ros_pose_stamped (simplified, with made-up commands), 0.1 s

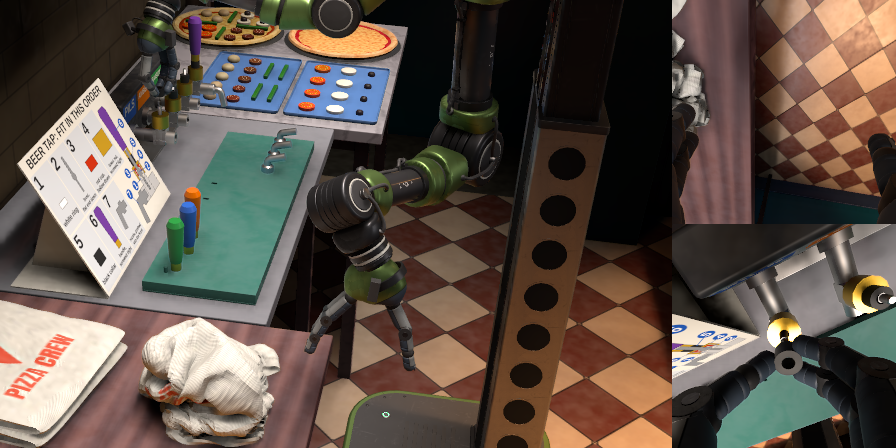R 698 -171 195, -2 -3 -100, -34 -94 3, 10, tips 0 -13 145, 12 15 146, -12 13 147. L 183 516 103, 10 17 -98, -100 -1 -10, 126, tips 0 75 145, 12 -74 147, -12 -74 147. Base. Camera 107 1697 994, 9 -86 -50, -99 -14 6
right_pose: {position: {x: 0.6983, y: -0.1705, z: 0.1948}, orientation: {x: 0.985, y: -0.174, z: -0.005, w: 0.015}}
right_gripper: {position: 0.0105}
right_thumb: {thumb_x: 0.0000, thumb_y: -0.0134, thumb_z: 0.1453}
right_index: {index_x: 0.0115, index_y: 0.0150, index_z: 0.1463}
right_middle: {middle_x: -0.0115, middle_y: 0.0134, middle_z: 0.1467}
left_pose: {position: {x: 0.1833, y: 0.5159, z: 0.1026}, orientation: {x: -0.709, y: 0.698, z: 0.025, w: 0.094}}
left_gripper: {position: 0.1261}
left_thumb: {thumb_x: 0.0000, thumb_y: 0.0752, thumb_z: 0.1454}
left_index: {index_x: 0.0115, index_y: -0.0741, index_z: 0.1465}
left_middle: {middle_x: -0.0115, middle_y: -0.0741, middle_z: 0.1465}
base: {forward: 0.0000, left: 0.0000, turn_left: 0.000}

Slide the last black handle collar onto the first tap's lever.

right_pose: {position: {x: 0.6986, y: -0.1695, z: 0.1803}, orientation: {x: 0.985, y: -0.174, z: -0.005, w: 0.015}}
right_gripper: {position: 0.0000}
right_thumb: {thumb_x: 0.0000, thumb_y: -0.0081, thumb_z: 0.1433}
right_index: {index_x: 0.0115, index_y: 0.0108, index_z: 0.1443}
right_middle: {middle_x: -0.0115, middle_y: 0.0074, middle_z: 0.1447}
left_pose: {position: {x: 0.1834, y: 0.5159, z: 0.1026}, orientation: {x: -0.709, y: 0.698, z: 0.026, w: 0.094}}
base: {forward: -0.0001, left: 0.0000, turn_left: 0.000}
